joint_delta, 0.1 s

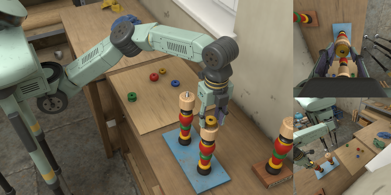R joints 11 123 93 62 60 102 -158, 632 -425 293, 0 0 -100, -99 14 0, 46. Torso joints 595. Base. Camera 217 -881 953, 30 67 -68, 89 -46 -6

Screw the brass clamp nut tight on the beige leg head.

R500507512502489493403481 B500500500
